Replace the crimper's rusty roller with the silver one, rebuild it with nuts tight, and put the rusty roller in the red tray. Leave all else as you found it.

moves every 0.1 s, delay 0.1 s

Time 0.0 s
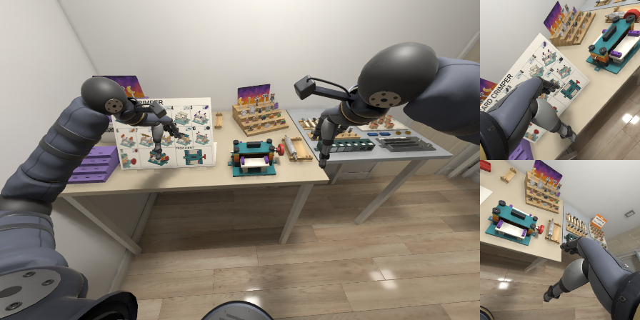C542 R551563332500600500525500597096t515488623i521606624m504606625r487607622l472604602e616535273 L441579357500600500476500403096t515512623i521394624m504394625r487393622l472396602e382577294

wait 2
Li501500500r500511501l500502501
Li502500500m501500500r500542494l502524507
Li502500500m502500500r502563467l506554496
Lr503549448l507560468
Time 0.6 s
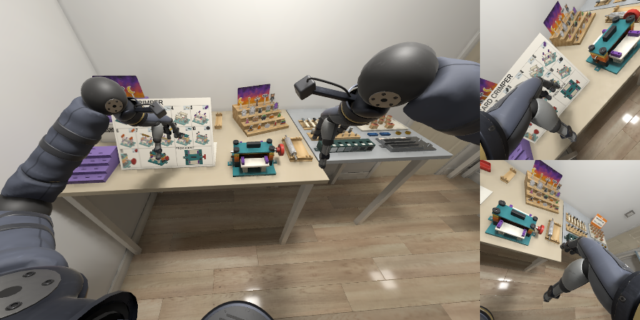C542 R551563332500600500525500597096t515488623i521606624m504606625r487607622l472604602e616535273 L441579357500600500476500403096t515512623i523395624m505394625r488439612l475425609e382577294

Ll504537455
Ll501510466
Ll500500487
Lr500500495l501500495
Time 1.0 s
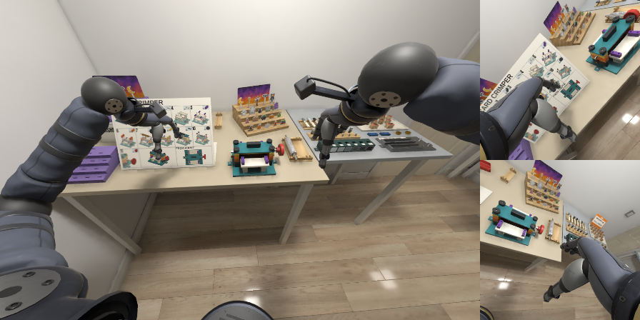C542 R551563332500600500525500597096t515488623i521606624m504606625r487607622l472604602e616535273 L441579357500600500476500403096t515512623i523394624m506394625r490460570l478462563e382577294

Ll501499496
Ri501500500r500489501l500498501 Lr500500498l501500498
Ri502500500m501500500r500458494l502476507 Lr500500499l500499499
Ri502500500m502500500r502437467l506446496
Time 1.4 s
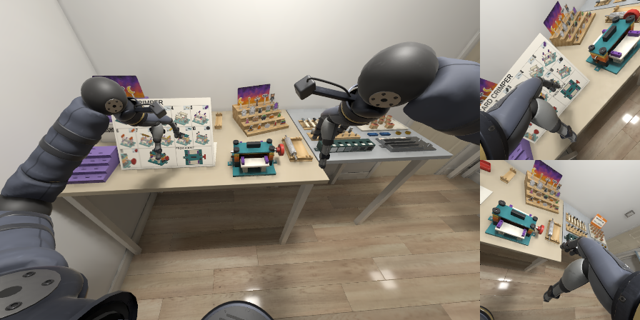C542 R551563332500600500525500597096t515488623i522605624m504606625r487588622l472597606e616535273 L441579357500600500476500403096t515512623i523394624m506394625r490460567l479462560e382577294

Rm502500500r503451448l507440468
Rl505463455
Rl501490466
Rl500500486
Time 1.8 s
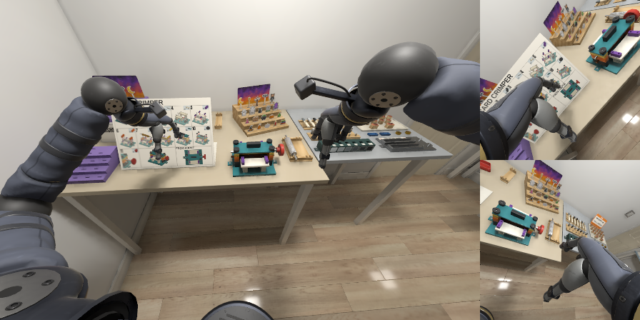C542 R551563332500600500525500597096t515488623i523606624m506606625r490540571l479538566e616535273 L441579357500600500476500403096t515512623i523394624m506394625r490460566l479461560e382577294

Rr500500498l500502495 Lt500499500i501502501m500501500
Rr500501496l500501497 L504500498500504500500t500491501i500512501m500509500
L511500496500511500500t500488501i500514501m500512500
Rr500500498 L520500493500520500500t500486501i500511500m500512500
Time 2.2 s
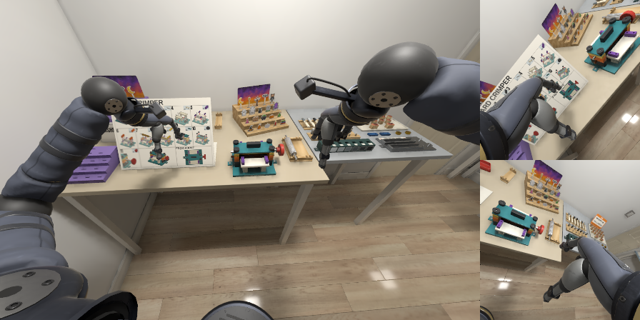C542 R551563332500600500525500597096t515488623i523606624m506606625r490540567l478539560e616535273 L443579357500600500468500405085t515504624i523406626m506402625r490460566l479461560e383578295

Rr500500499 L528500491500528500500t500489500i500510499m500512500
L535500489500535500500t500490500i500511500m500512500
L538500487500539500500t500489500i500512500m500512500
L538499487500538500500t500488500i500512500m500512500
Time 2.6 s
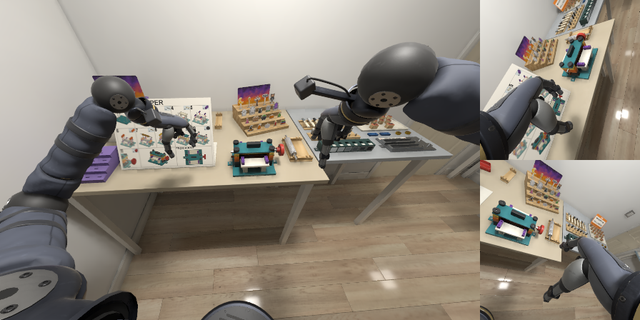C542 R551563332500600500525500597096t515488623i523606624m506606625r490540566l478539560e616535273 L457579352500600500426500433057t515490624i523419625m506417625r490460566l479461560e389581301

L534500489500534499500t500489500i500505500m500511500
L527500491500527499500t500492500i500505500m500505500
L519500493500520500500t500498500m500503500
L511500496500512500500t500501500i500501500
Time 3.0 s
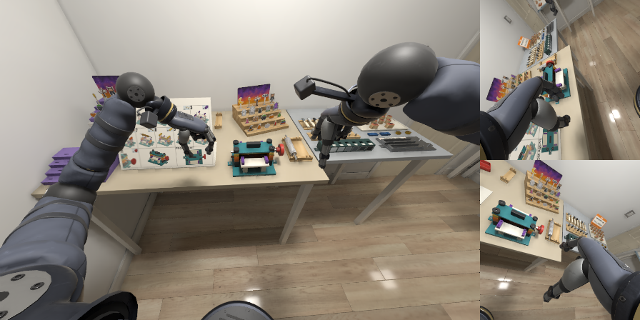C542 R551563332500600500525500597096t515488623i523606624m506606625r490540566l478539560e616535273 L469579348500600500405500469037t515479625i523427625m506427625r490460566l479461560e398583308

Lt501489498i500506499m500507498r500499498l500500499
Lt500499500i500501500m500501500r500499500l501500500
Lt500489498i500505499m500505499r500500499l500500499
Lt499504501i500498501m500497501r500500501l500500501
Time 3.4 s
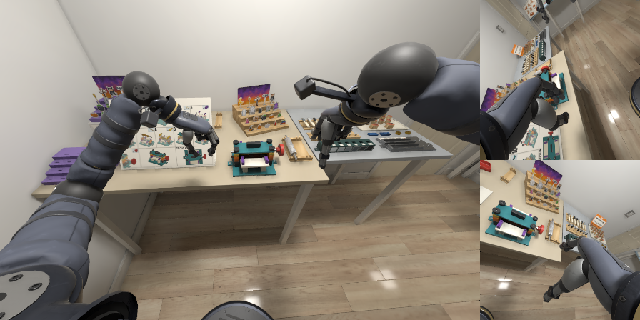C542 R551563332500600500525500597096t515488623i523606624m506606625r490540566l478539560e616535273 L471579347500600500404500473028t515474624i523431625m506431625r490460565l479461559e399583309

B504500503
B515500510
Li500499500 B530500519
B543501527
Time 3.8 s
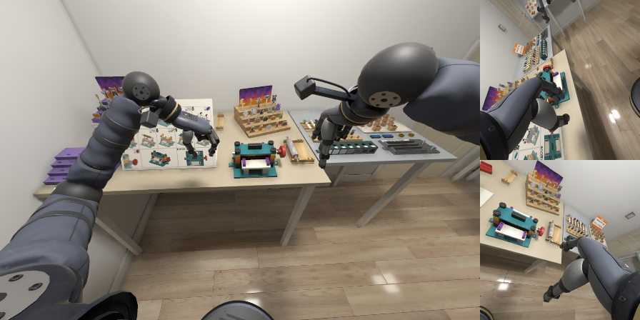C541 R551563332500600501525499597096t515488623i523606624m506606625r490540566l478539560e616535275 L471579348500600501404500473034t515478625i523429626m506428625r490460566l479461560e399584311

L500503506 B552502533
B557502536
B558502534
R499499499 L499499498 B554502532
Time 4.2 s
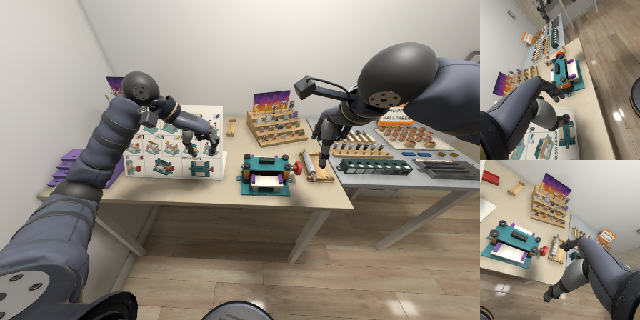C542 R551563332500600500525500597096t515488623i523606624m506606625r490540566l478539560e616535273 L470580347500600500404500473034t515478625i524429626m506428625r490460566l479461560e399583308

B545501528
B534501521
B520500513
R500498495 L501498496
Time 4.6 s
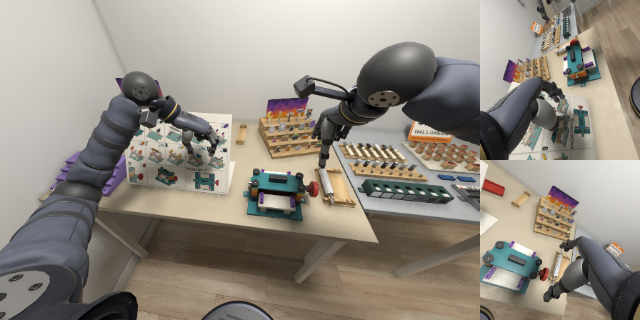C542 R551564332500600499524501597096t515488623i523606624m506606625r490540566l478539560e616535272 L470580347500600500404500473034t515478625i524429626m506428625r490460566l479461560e399583307

hold
hold
hold
hold
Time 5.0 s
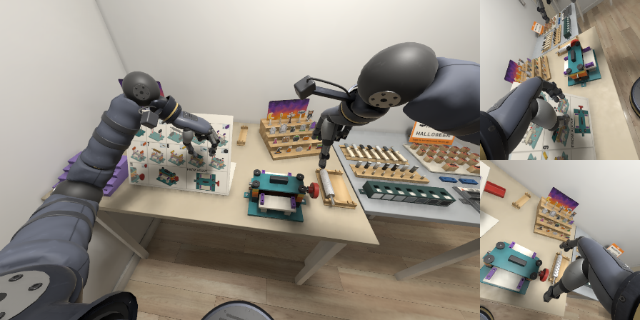C542 R551563332500600500525500597096t515488623i523606624m506606625r490540566l478539560e616535273 L471579347500600500404500473034t515478625i524429626m506428625r490460566l479461560e399583309

hold
R500499499
hold
hold
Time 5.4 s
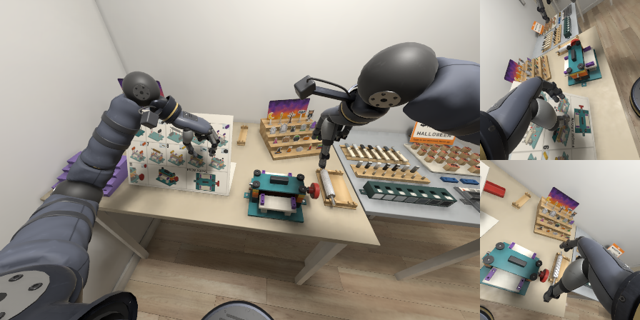C542 R551563332500600500525500597096t515488623i523606624m506606625r490540566l478539560e616535273 L471579347500600500404500473034t515478625i524429626m506428625r490460566l479461560e399583309

hold
R499500500500493500500t500506501i500490501m500493500 L509500498500508500500
R499500498500486500500t500512501i500485501m500488500 L519500494500517500500
R500502496500478500500t500512501i500487500m500488500 L532500491500527500500e527498519
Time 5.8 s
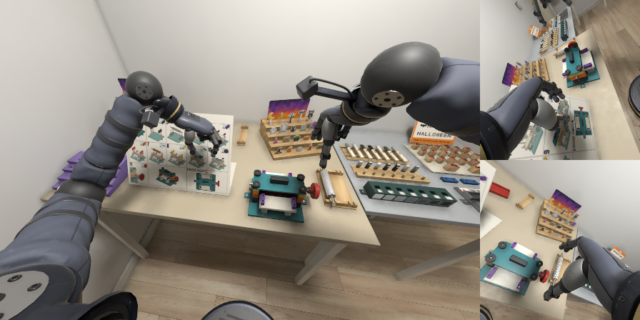C542 R551563331500600500514500599088t515494624i523595626m506599625r490540566l478539560e618536271 L475580346500600500401500485035t515478625i524429626m506428625r490460566l479461560e403584311

R499507496500475500500t500513500i501489500m500488500 L541499489500536500500e533489524
R499522498500483500500t500512500i501488500m500488500 L547499487500541500500e537481526
R500537499t500513500i500488500m500488500 L549500486500543500500e542476526
R500545499t500512500i500488500m500488500 L550501486500545500500e546473524
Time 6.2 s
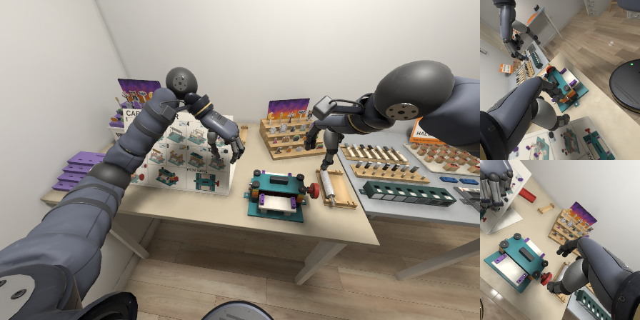C542 R551572330501600500490500599057t515510624i524580625m506584625r490540566l478539560e622543268 L494580341500600500410500543035t515478625i524429626m506428625r490460566l479461560e419577322

R500545500t500511500i500495500m500488500 L548502487500544500500e549469521
R500543500t500508500i500495500m500495500 L539508489500536500500e541474514
R500540499t500502500m500496500 L528516492500527499500e527483507
R499531499t500499500i500499500m500499500 L515527496500515499500e511495502
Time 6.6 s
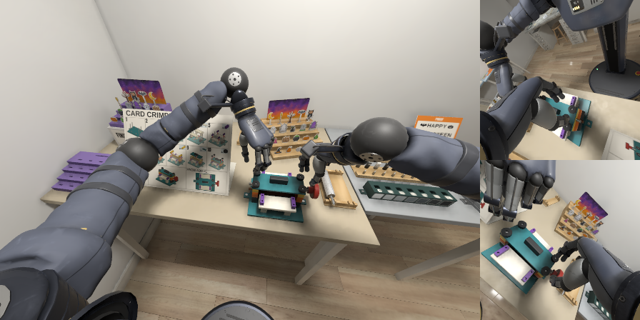C542 R550591330500600500490500599038t515521624i524572625m506574625r490540566l478539560e623553267 L511583336499600500447500585035t515478625i524429626m506428625r490460566l479461560e436565329

R499521500t500506499i500496499m500495499r500500499l501500499 L506533498e501508499
R499510500t500502500i500499500m500499500r499500500l501500500 L501531500e495514497
Rt501509499i499496500m500496499r500500499l500500499 L500524500
R500500500t500498500i500502500m500501500r500500501l500500501 L500513499
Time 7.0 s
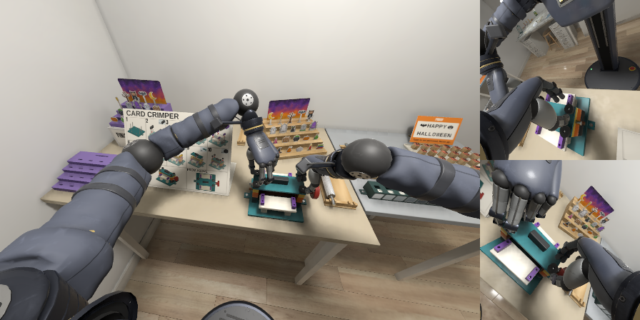C542 R551597330500600500490500599031t515524624i524570625m506570625r490540566l479539560e624555266 L513596335500600500450500587035t515478625i524429626m506428625r490460566l479461560e437570328

Ri500502500r501500500l501500500
Rr500500501l501500500
hold
R500501500500499500500 L499500500
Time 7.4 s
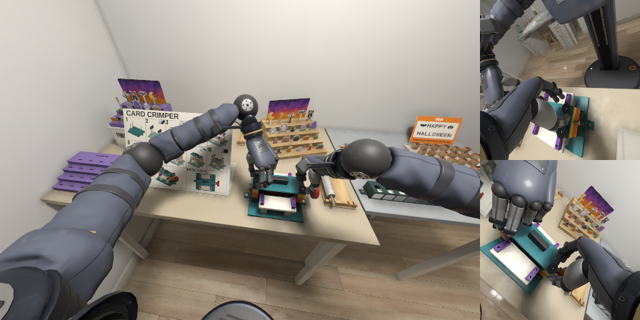C542 R551597330500600500490500599035t515522624i524572625m506571625r490540567l479539560e624556266 L513597335500600500450500587035t515478625i524429626m506428625r490460566l479461560e436570328

R501505500500495500500 L499505500500498500500
R501510500500491501500r500500499 L499510500500496500500
R502512500500489501500 L498512500500496500500
R502511500500490500500t500504500i500496500m500497500 L498511500500496500500t500494500i500506500m500504500
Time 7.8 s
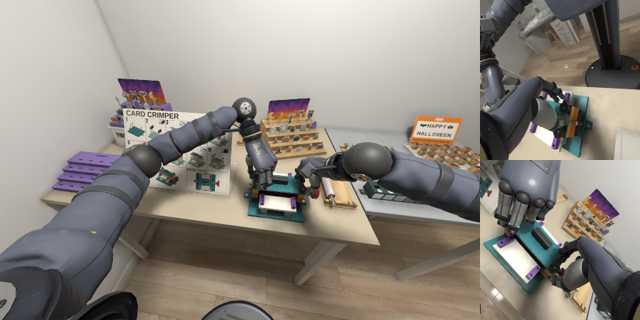C542 R551601331500600500478500598035t515522624i524572625m506571625r490540566l479539560e626558264 L513601335500600500446500584035t515478625i524429626m506428625r490460566l479461560e434572327

R501507499500494500500t500511500i500490500m500490500 L499507499t500493500m500510500
R501503500500498500500t501513498i499494499m500496499r500500499l500500499 Li500507500m500505500
Rt503530489i498486495m500486494r500500497l500500498 Lt500494500i500506500m500505500
Rt506543477i497478491m499481490l500500497 Lt501490497i500506498m500505498l500500499
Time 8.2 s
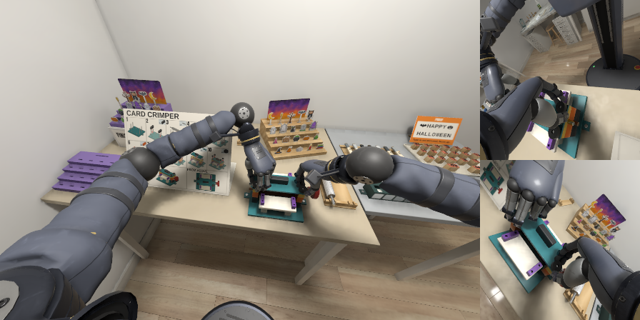C542 R551603330500600500473500596018t515531623i523565625m506562623r490540565l479539558e626559263 L513603335500600500444500583021t515472625i524437626m506435626r490460566l479461560e433574327

R500500501t506544474i497475490m499481491r500500497 Lt503470487i498514494m500514493r500500497l500500497
R499500501500497500500t506545473i497474489m499482491r500500497l501500497 L500500501500497500500t504465483i497516493m500517491l501500497
R498500501500481500500r500500497 L501499502500480500500t503471487i498513495m499515493r500500497
R497500500500464500500r500500497l501501498 L502499502500462500500t503467484i497515494m499518492r500500497l501499497
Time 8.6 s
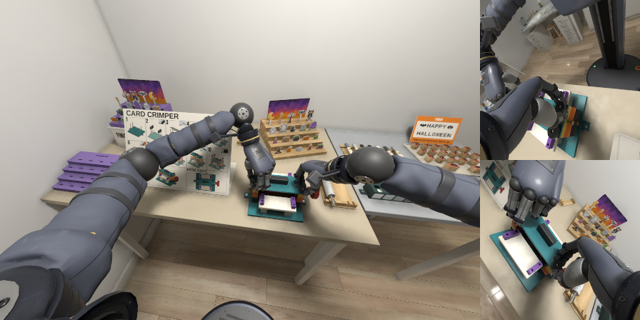C542 R551603330500600500462500593012t517533623i530561624m506560622r490540561l479539555e627559262 L512603335499600500435500576015t516468623i524439624m507436625r490460563l479461557e430574326

R496500501500456500500t503540477i491481492m499485492r500500497l500500498 L502499502500454499500t504464482i497517493m498520491e463500490
R496500500500455501500t500534483i490484494m499488495l500500498 L502499503501453499500t507462480i497517493m499521490r500500497l500500498
R497500500500454501500t499527488i492487496m500492497r500501498l500501498 L502499504501452499500t510465483i498512495m499519492r500500497l500500498
R497500500500453501500t498524490m501493497 L502499505501451499500t513469487i498508497m499517493l500500498
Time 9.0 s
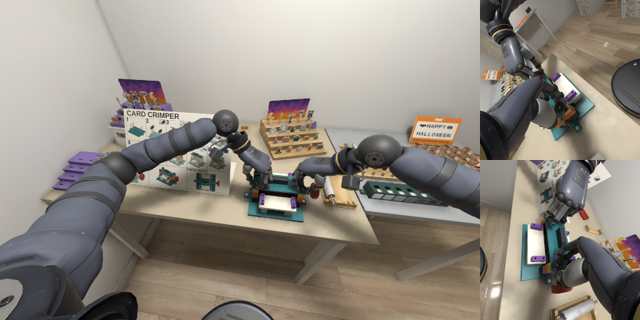C542 R551603331501600500414501551013t518534623i526564625m504560623r491540558l479540552e626561263 L513603335499600500402499518013t507467623i524444623m509434625r491460560l479460554e416574322

R497500501500453500500t498522491i496486495l500501499 L501499505501450500500t515475490i498504498m497515494r499499497l500499498
R497501501499453500500t499521491i496487495m501493496r499501499l500501499e478504530 L500499505500450500500t513480493i498502499m498512495l500499498
R498501500499453500500t500522491m501492496 L500500503500451500500t505483494i498506498m499510496
R498500500500454500500t500520492i497489496 L500500501501452500500t500487496i498507498m499508497r500499499
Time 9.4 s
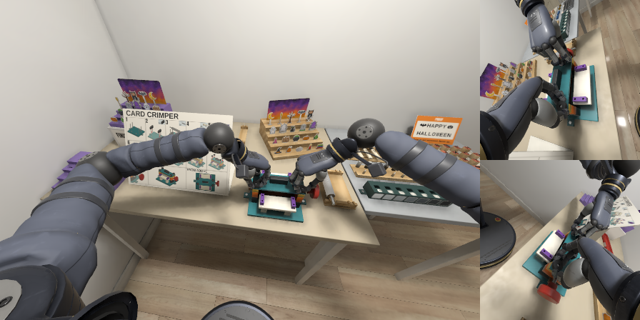C542 R551602331500600500401500484014t516533623i525564625m504561623r490541557l479541551e618563274 L513602335500600499415499447016t520468624i524437625m506437624r490459557l479459552e414572322

R498500500500454500500t500508498i499495499m501497499 L500499501501451500500t498495499i500503499m500503499r500499500
R498500500499455500500t501499500i500501500m500500501r501499501l500499500e469495528 L500499501500453500500t498500500i501500500m501499500r500500501l500500501
R499500499499471500500t501498500i500502500m500502500 L500499501500470500500t499501500i500498500m501497500
R499500499500492499500t500497500i500503500m500503500 L499500500501492500500t500502499i500497500m500496500
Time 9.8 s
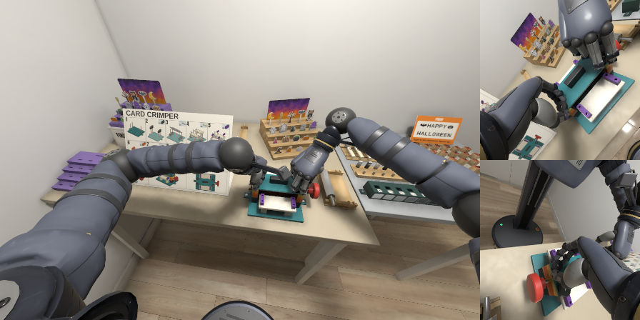C542 R551603331499600500427499432018t517530623i526566625m504562623r491540557l478541551e607562284 L513602335501600500462500408020t518471624i524437625m507436624r490459557l478459552e426573325

R500500499500520499500t499497500i500504500m500505500 L500500500500520501500t500502499i500496500m500495500
R500500500500544499500t499494500i499504500m501507501r500499502l500500503 L501501500499545501500t498505500i500496500m500492501r500501503l500500502
R500500500500552500500t499495501m501504502r499501505l500499503e535501466 L501501500500553500500i500496500m500492501r500501504e465491489
R500499500500550501500r499500505l501499506 L500499499500551499500t497503501m500498501l501502503
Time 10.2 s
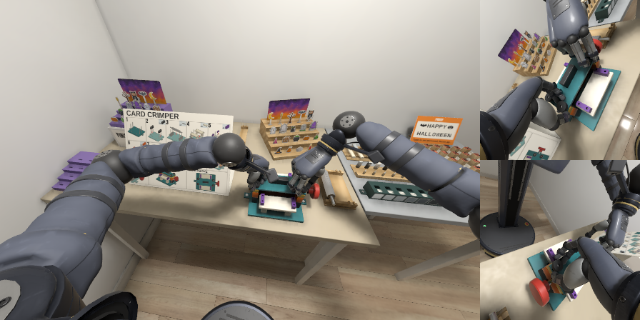C542 R551603331501600500403501477029t516525624i525570625m505569624r491540560l478540554e616563276 L513603335499600500421499438030t517475624i524432625m507428625r490460560l478459554e415571322

R500499499500548501500i499500501m501501501r500499503 L499499499499549499500m500501500r500500502l501502503
R500499499501547500500r500499503l500500504 L500500500499547499500i499499500m500503500r500500502l500500503
R500500500501546500500l500500502e518487475 L500500501499546499500r500500502l500500503
R500500500500544501500 L500500501500544499500r500500502
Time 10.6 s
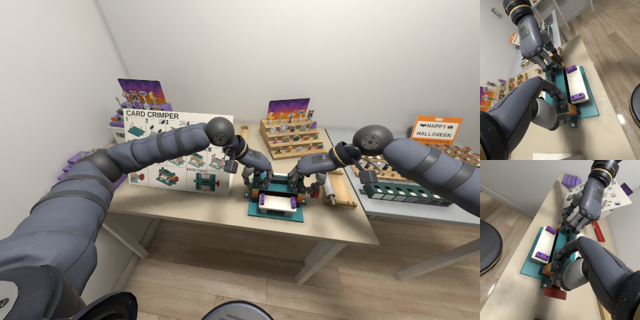C542 R551603331501600500411501546031t515523624i524569626m506570625r490539564l478539559e626560264 L513603335499600500400499505031t515477625i524430625m507430625r490460563l478460558e414571322

R500500500500543501500r500501501 L500500501500543499500r500500502
R500500500500543500500t500504500i500495500m500496500r500501502l500500501e502504497 L500500500500543499500t500495499i500503500m500504500r500500502l501500501
R500501500500545500500t500505500i500494500r500501501e494525506 L500500500500545500500t500494499m500505500
R500500500500548500500t500505500m500495500e484537517 L500499501500548500500t500495500i500504500m500505500r500500501l500500501
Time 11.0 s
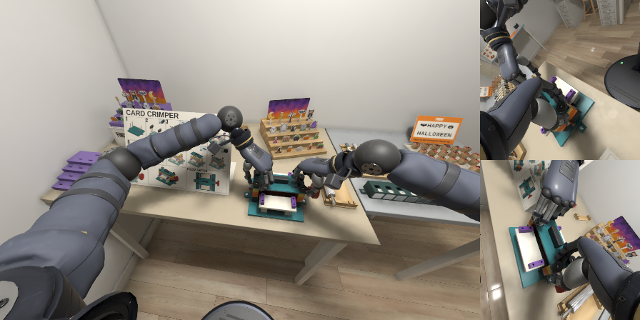C542 R551602330500600500458500591025t515526624i524566626m506567625r490540566l478539560e627562262 L513602335500600500424500566025t515473624i523432625m507434625r490460565l479461559e426572326

R501500501500537500500t500501500m500499500 L501500501500536500500t500497500i500503500
R501500501500517500500t501514496i499493498m500494498r500500499l501500499 L500501500500516500500i500504500m499500500
Rt503528490i498486495m499490495r500500497l501500497 Lt501489497i500504499m499505498r500500499l500500499
Rt504534486i497484494m499487494 Lt503470488i498513496m499515494r500500497l501500497
